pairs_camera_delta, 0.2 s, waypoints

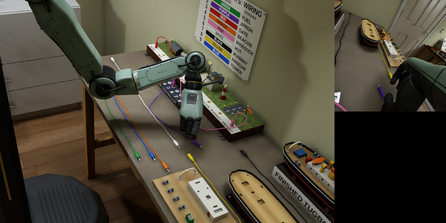R 99 83 1354, 0 83 55, -19 54 -82, 15, tips 22 33 129, 23 80 131, 8 52 90, -13 48 80. Base. Camera 916, 10 -79 -60

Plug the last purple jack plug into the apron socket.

position x=+2 y=+8 z=+3 rotation rx=+0.2 ry=+0.7 rz=+1.6 grip=+1 thumb thumb_x=+0 thumb_y=+0 thumb_z=+1 index index_x=+0 index_y=+0 index_z=+0 middle middle_x=+0 middle_y=+0 middle_z=+0 ring ring_x=+0 ring_y=+0 ring_z=+0 | base forward=+0 left=+0 turn_left=+0.0
